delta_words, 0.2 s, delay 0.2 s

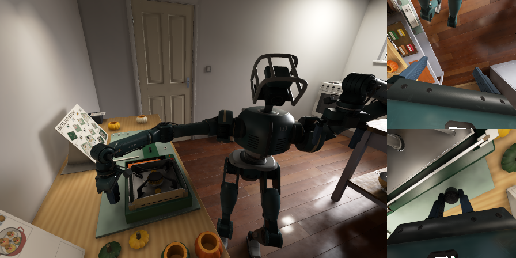R -305 550 522, 4 100 0, 3 0 -100, 33. L 507 292 541, 0 100 0, 98 0 -18, 110. Base. Camera 618, 1 42 91, 100 -2 0

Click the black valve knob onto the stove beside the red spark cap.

R left 31 up 31 away 84 cw 8 close 33 L right 0 B500500500
